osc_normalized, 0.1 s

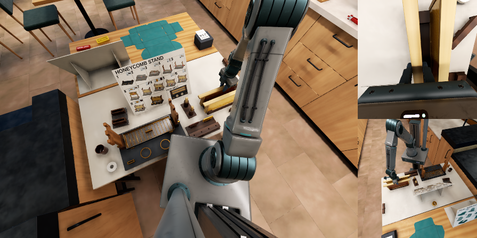R 532 -42 920, 0 0 -100, -85 -53 0, 24. Base. Head 8 66. Camera -17 158 1599, 40 6 -91, 14 -99 0

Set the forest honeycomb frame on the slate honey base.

[0.001, 0.000, 0.021, 0.000, 0.000, 0.000, 0.73, 0.000, 0.000, 0.000, 0.000, 0.000]
